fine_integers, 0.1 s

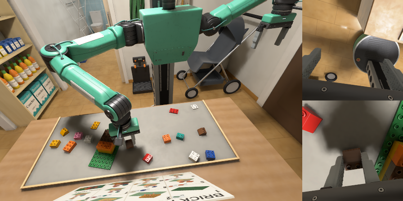R 597 -321 48, 1 1 -100, 7 -100 -1, 30. L 398 369 320, 0 0 -100, 0 -100 0, 110. Base. Camera 954 -251 567, -76 9 -65, 17 98 -7
59685,-32093,4751,-31277,-1059,-94,3034,39807,36921,31975,31404,-3,-35,11000,0,0,0

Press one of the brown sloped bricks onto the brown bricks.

59193,-33287,7870,-31106,-3924,-158,1838,39764,36936,31983,31412,-3,-32,11000,-4,1,0
